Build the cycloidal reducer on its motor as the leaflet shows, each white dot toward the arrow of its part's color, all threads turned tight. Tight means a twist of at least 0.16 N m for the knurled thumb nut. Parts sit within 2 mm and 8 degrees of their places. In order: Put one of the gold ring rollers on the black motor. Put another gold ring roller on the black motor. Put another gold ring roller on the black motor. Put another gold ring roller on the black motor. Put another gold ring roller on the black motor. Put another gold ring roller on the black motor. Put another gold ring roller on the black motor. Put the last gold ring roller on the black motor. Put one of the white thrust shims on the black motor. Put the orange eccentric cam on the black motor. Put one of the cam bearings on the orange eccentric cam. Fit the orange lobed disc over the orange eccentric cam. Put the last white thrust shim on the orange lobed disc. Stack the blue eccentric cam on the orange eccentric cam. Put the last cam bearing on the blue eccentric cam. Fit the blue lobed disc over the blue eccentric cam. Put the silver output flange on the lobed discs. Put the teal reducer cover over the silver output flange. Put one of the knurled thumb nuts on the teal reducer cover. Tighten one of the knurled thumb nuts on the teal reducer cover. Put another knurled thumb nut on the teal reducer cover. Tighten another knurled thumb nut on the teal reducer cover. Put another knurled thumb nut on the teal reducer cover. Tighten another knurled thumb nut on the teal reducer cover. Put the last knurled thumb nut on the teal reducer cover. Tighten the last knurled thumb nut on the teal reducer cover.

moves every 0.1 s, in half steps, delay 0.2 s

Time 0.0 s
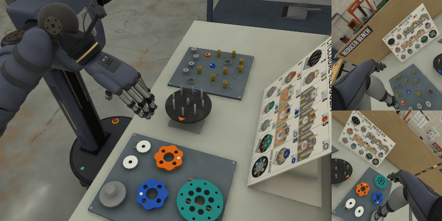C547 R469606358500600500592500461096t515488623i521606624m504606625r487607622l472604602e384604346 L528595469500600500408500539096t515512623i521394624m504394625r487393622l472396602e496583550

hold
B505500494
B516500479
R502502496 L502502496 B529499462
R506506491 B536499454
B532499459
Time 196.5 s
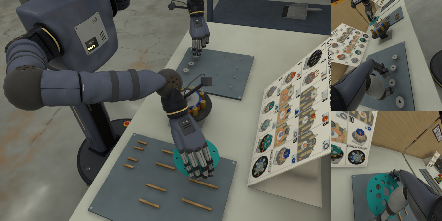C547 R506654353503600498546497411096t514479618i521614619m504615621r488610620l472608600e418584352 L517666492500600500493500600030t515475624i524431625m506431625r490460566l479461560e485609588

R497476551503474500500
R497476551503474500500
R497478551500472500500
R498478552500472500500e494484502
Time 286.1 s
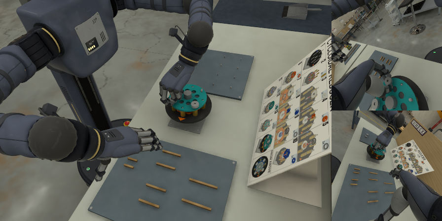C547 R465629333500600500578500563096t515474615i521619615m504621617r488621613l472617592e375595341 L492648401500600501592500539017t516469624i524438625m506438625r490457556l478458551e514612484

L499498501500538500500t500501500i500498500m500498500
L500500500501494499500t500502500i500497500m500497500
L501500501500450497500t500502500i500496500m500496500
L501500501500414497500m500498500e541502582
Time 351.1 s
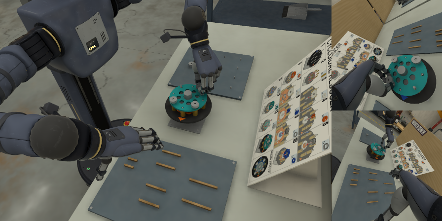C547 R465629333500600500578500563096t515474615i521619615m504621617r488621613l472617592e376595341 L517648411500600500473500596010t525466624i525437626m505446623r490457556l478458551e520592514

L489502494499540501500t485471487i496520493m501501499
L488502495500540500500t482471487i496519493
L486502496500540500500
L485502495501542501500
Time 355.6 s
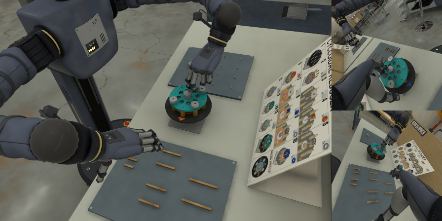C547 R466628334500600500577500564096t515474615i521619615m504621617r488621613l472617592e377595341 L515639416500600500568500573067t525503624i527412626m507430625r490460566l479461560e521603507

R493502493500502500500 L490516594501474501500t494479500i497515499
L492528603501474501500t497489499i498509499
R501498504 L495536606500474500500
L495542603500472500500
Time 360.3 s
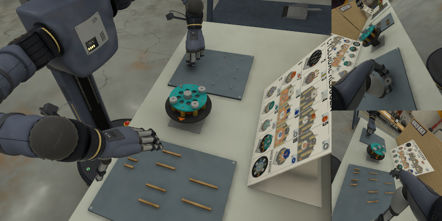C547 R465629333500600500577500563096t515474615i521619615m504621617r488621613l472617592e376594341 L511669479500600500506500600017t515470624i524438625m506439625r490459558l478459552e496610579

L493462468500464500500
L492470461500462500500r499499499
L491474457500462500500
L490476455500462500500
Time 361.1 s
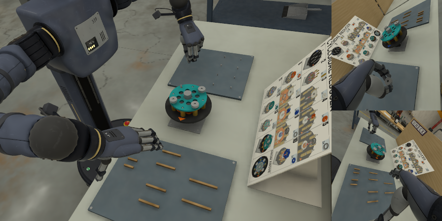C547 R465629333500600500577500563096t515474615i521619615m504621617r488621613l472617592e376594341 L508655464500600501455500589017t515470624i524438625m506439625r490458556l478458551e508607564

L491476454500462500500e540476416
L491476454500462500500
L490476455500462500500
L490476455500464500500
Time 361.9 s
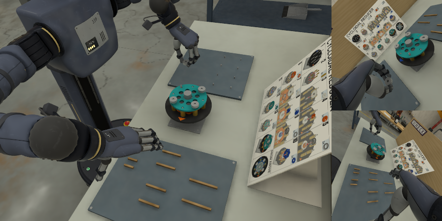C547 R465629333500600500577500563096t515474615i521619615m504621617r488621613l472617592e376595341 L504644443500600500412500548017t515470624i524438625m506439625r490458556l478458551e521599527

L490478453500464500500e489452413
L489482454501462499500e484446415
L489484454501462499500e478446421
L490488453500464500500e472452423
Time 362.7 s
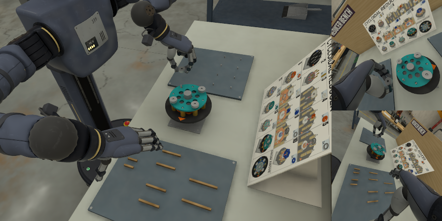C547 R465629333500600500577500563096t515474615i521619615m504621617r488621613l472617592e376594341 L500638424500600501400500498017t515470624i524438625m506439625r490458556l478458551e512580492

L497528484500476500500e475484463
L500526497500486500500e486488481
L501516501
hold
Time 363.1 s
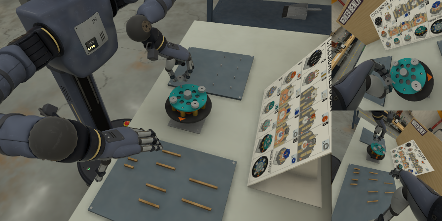C547 R465629333500600500577500563096t515474615i521619615m504621617r488621613l472617592e376594341 L499643418500600501403500476017t515470624i524438625m506439625r490458556l478458551e507577483

hold
L500500500
hold
hold
hold
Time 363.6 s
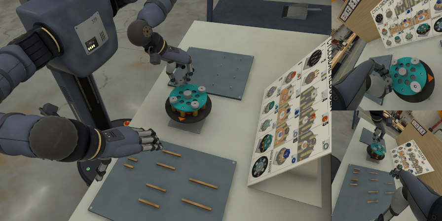C547 R465629333500600500577500563096t515474615i521619615m504621617r488621613l472617592e376594341 L499644418500600500403500475017t515470624i524438625m506439625r490458556l478458551e507577483

L500500500
L500500497
L500504497
L500508497
L500510500
L500510500
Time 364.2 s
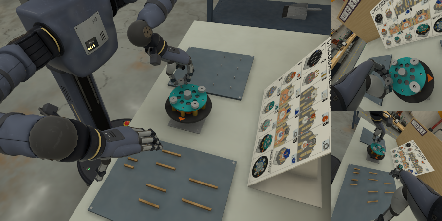C547 R465629333500600500577500563096t515474615i521619615m504621617r488621613l472617592e376594341 L499645418500600500403500475017t515470624i524438625m506439625r490458556l478458551e507577482

L499512501
L499510501
hold
hold
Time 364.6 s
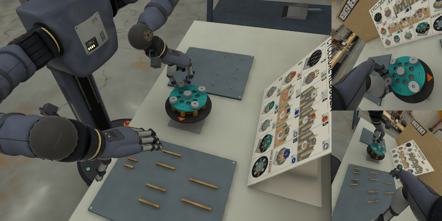C547 R465629333500600500577500563096t515474615i521619615m504621617r488621613l472617592e376594341 L499647418500600500403500475017t515470624i524438625m506439625r490458556l478458551e507578482

L500502500500512500500
L500502500501532501500
L500502500500564503500t499488497i499508498r500499499e520492549
L500502500499592501500
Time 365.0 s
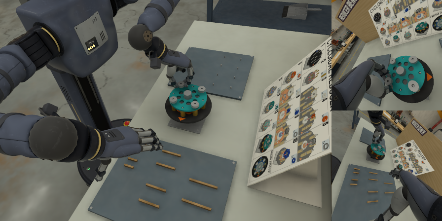C547 R465629333500600500577500563096t515474615i521619615m504621617r488621613l472617592e376594341 L499647418500600501401500486017t516470624i524438625m506439625r490458556l478458551e508578483

L500502503499608501500
L499502501500612500500e537516601
L499502501500612500500
L499502501499610501500e522526591
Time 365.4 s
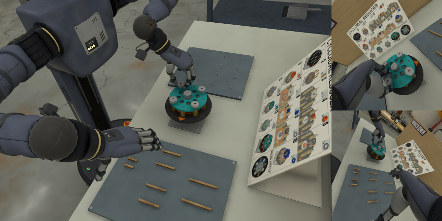C547 R465629333500600500577500563096t515474615i521619615m504621617r488621613l472617592e376594341 L499647418500600501412499547017t515470624i524438625m506439625r490457556l478458551e515579501

L500502503499598501500e511516573
L500502503499586501500
L501502501499580501500
L501502501499578501500
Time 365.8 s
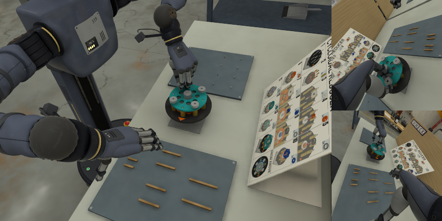C547 R465629333500600500577500563096t515474615i521619615m504621617r488621613l472617592e376594341 L499647418500600501468499595017t515470624i524438626m506438625r490457556l478458551e518583516

L500502500499576501500e515562508
L500502500499580501500e517592493
L500502500500588500500t501488496e514614474
L501502501500594500500
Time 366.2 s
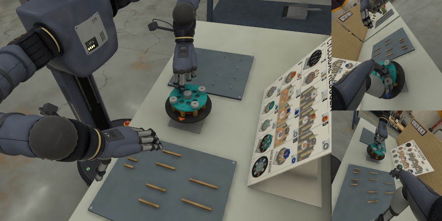C547 R465629333500600500577500563096t515474615i521619615m504621617r488621613l472617592e376594341 L499647418500600501524499597017t514470624i524439625m506439625r490457556l478458551e521596518

L501502501501602501500
L500502500501604501500t501491498i499505499m500504499
L500502500500588503500t500497499i499502499m500502499
L500502500499560501500t499501500i500499500m500499500
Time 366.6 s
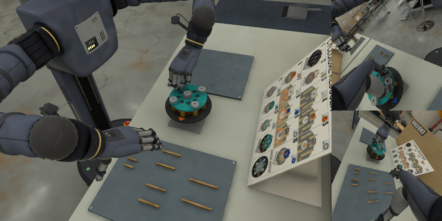C547 R465629333500600500578500563096t515474615i521619615m504621617r488621613l472617592e376594341 L499647418501600501581499558017t515470624i524438626m506438625r490457556l478458551e521609504

L501500501500512500500t499502500i500498500m500497500
L500500503501468499500t499503500i500497500m500496500
L500500503501430499500i500497500m500496500e512494562
L501500501500406500500i500497500m500497500r500500501
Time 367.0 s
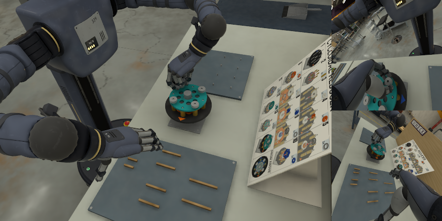C547 R465629333500600500577500563096t515474615i521619615m504621617r488621613l472617592e376594341 L499647418500600500594500534021t515472624i524436626m506437625r490457556l478458551e520611501

L501498501497400500500t500499500m500498500r500501502l500500503e508472576
L499498501497404500500t500499500r500502506l501502505e503450567
L497498500500408500500r500501504l501503504
L499498499500414500500t500501500r501503504l501502504
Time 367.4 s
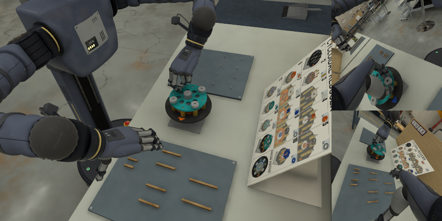C547 R465629333500600500577500563096t515474615i521619615m504621617r488621613l472617592e376594341 L499648418500600501546499589026t515473624i524433626m506433625r490458559l478459554e522605516

L500498500497418500500t500501500r500502503l500501504e493446507
L500498500497420500500r500501503l500500502
L500500500500420500500l500500502e493458477
L500502497500414500500r500499501
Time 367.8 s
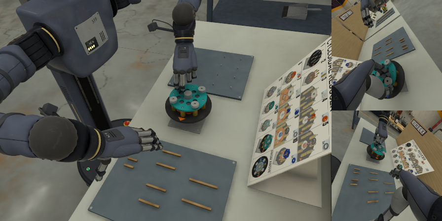C547 R465629333500600500577500563096t515474615i521619615m504621617r488621613l472617592e376594341 L499647418500600500494500600026t515474624i524433626m506434625r490461563l479461558e521594519

L500500497500404500500r500499501
L499498499500396500500r500499501e484472415
L500498500501392499500r500500501
L500500500501392499500r500500501e471480398
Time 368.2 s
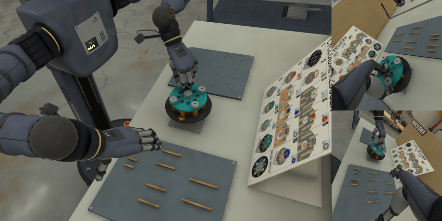C547 R465629333500600500577500563096t515474615i521619615m504621617r488621613l472617592e376594341 L499648418499600500433500575026t515474624i524433626m506433625r490460565l478461560e519588506

L499502499503392500500
L500500500503402500500t500496500i500506500m500505500e465490416
L499500501503424500500
L499500501501456499500t500496500i500506500m500505500
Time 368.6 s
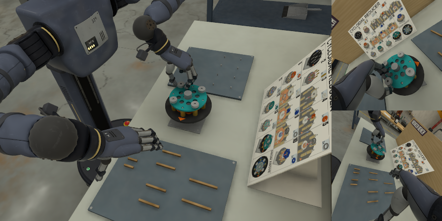C547 R465629333500600500577500563096t515474615i521619615m504621617r488621613l472617592e376594341 L499647418500600500400500506026t515474624i524433626m506433625r490460566l478461560e512585487

L499502501500496500500t501501500i500504500
L499502501501536501500t501496499i499503499m500502499e510490526
L499502501501576501500t501491498i499505498m500504498r500500497l501500498
L499502501500600500500t501487496i498506497m500505497
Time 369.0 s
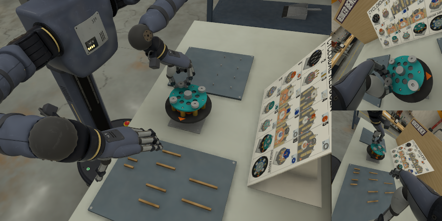C547 R465629333500600500577500563096t515474615i521619615m504621617r488621613l472617592e376594341 L499648418500600500401500485020t515472624i524439626m506437626r490460566l478461560e511584485

L499500501499610501500t500488497i499506498m500505498r500500497l501500497e532506600
L499500501500610503500t500488497i499507498m500506498r500500497l501500497
L500500503499610501500r500500497
L499500501499606501500r500500497l500500498e518528586
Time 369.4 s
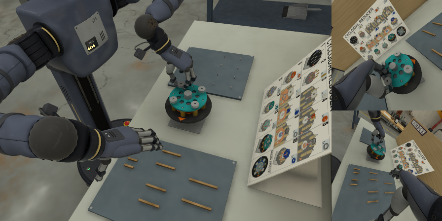C547 R465629333500600500577500563096t515474615i521619615m504621617r488621613l472617592e376595341 L499648418500600501422499563017t516470624i524439625m506437625r490460562l479461556e517585504

L499500501499596501500r500500497l500500498
L500500500499588501500
L500500500499582501500t499489497r500499498l500499498
L500500500499580501500
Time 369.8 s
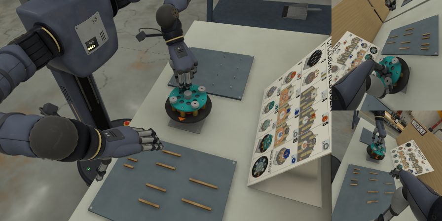C547 R465629333500600500578500563096t515474615i521619615m504621617r488621613l472617592e376594341 L499648418500600501475499597017t516469624i524439626m506437625r490460559l479461554e520591518

L500500500499580501500e509564495
L500500500499586501500r499499499l500499499e508592476
L501500501500592500500e503584455
L501500501500600500500
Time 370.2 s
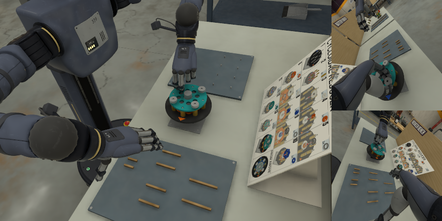C547 R465629333500600500577500563096t515474615i521619615m504621617r488621613l472617592e376594341 L499648418500600500534500594017t515470624i524439625m506438625r490459558l479460552e522604517

L500500500500606500500t500490497i499506498m500506498r500499499l500499499
L500500500500592500500t500495499i499503499m500503499
L500500500500568500500t500501500i500499500m500499500r500500501l500501500e487500437
L500500500500526500500t500501500i500498500m500498500r500501501l500501501
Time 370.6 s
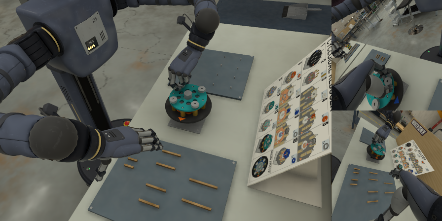C547 R465629333500600500578500563096t515474615i521619615m504621617r488621613l472617592e376594341 L499648418500600500588500547017t515470624i524440625m506438625r490458556l478459551e520612501

L500500500501480499500t500502500i500497500m500497500
L501500501501438499500t499502500i500497500m500496500e512492556
L501500501500410497500m500497500
L501498501499400499500i500496500r500500501l501500501
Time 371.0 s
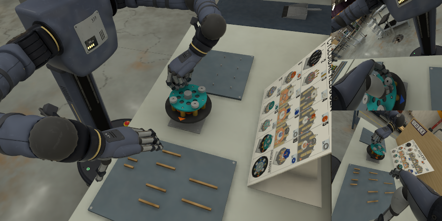C547 R465629333500600500577500563096t515474615i521619615m504621617r488621613l472617592e376594341 L499648418500600501591500541022t515473624i524437625m506435625r490459557l478459552e520611503

L499498501497402500500r500500502
L499498501497408500500i500498500l500500503e501460550
L497498500500412500500r500500502l500500503
L499498499500414500500r500500502l500500503e499470514
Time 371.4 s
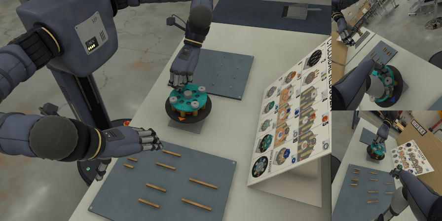C547 R465629333500600500577500563096t515474615i521619615m504621617r488621613l472617592e376594341 L499648418500600501543499590027t515474624i524432626m506433625r490459559l478459553e522606517

L500500500500412500500r500500502
L500500500500410500500r500500502l500500502
L501500499499406499500r500500502
L500502497500400500500r500500502
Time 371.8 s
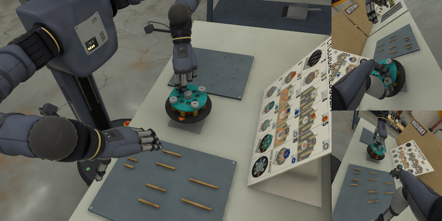C547 R465629333500600500577500563096t515474615i521619615m504621617r488621613l472617592e376594341 L499648418500600501480499598026t515474624i524432626m506434625r490459561l478459556e522600517

L500500497500394500500r500500502l501500501
L499500499501392499500r500500502e482480404
L499500501501392499500r500500502e469470396
L499500501501392499500l500501501e458442401
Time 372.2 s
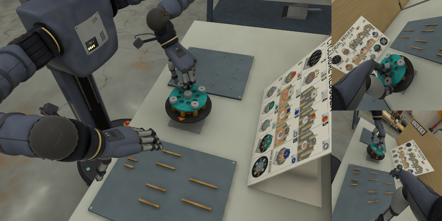C547 R465629333500600500577500563096t515474615i521619615m504621617r488621613l472617592e376594341 L499648418499600500419499558027t515474624i524432626m506433625r490459564l478460558e519596500

L499500501503404500500t500495500i499506500m500504500r500501501e450424416
L500498500503426500500e453432438
L500498500501454499500t500495500i500506500m500505500e467456463
L501498501501480499500t501500500i500501500m500505500
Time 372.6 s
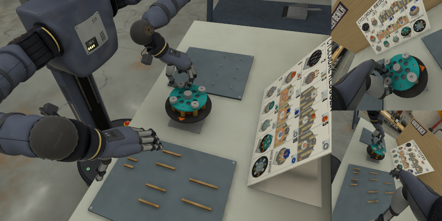C547 R465629333500600500577500563096t515474615i521619615m504621617r488621613l472617592e376594341 L499648418500600500401500489022t515472625i524435626m506435625r490460566l478460559e510583484

L500498503501494501500t501496499i500502499m500501499
Lt501491497i499504498m500502498r500499499l501500499
Lt501485496i499506498m500504498r500500497l501500497
L500500500500508500500i499507498m500505498
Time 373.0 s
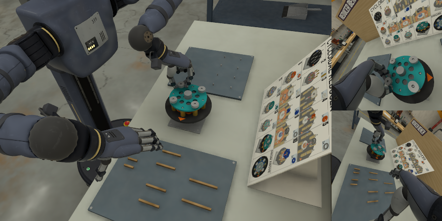C547 R465629333500600500577500563096t515474615i521619615m504621617r488621613l472617592e376594341 L499648418500600500403500475020t515472625i524438626m506437625r490460566l478461559e508581482

L500500500500520500500r500500497
L501500501500546500500r500500497l501500498
L501502501500580500500l501499498e526494562
L501500501500602500500r500500497l500500498
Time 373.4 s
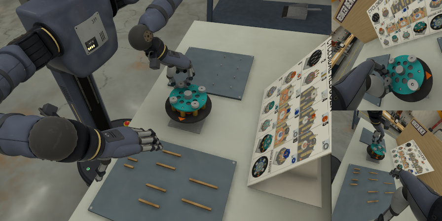C547 R465629333500600500577500563096t515474615i521619615m504621617r488621613l472617592e376594341 L499648418500600500401500485017t515470624i524438625m506437625r490460562l479461556e510581485

L501500501499610501500l500500498e534508598
L500502500499610501500r500499497l500500498
L500500500499610501500
L500500500499602501500e516522585
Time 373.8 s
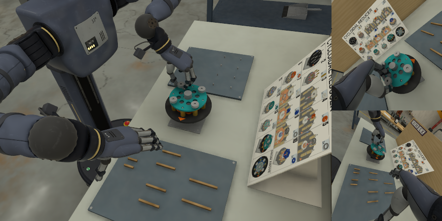C547 R465629333500600500577500563096t515474615i521619615m504621617r488621613l472617592e376594341 L499648418500600501423499564017t515470624i524438625m506437625r490460559l479460553e517582504

L500500500499590501500r499499499l500499499e506508561
L500500500499582501500
L500500500499578501500
L500500500499576501500r500499499l500499499
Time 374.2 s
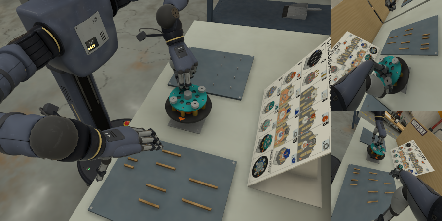C547 R465629333500600500577500563096t515474615i521619615m504621617r488621613l472617592e376594341 L499648418500600501482499598017t515470624i524438625m506437625r490459557l478459552e519586517

L500500500500576500500e514574498
L500500500500582500500e514606477
L500500500500590500500e508606458
L500500500500600500500
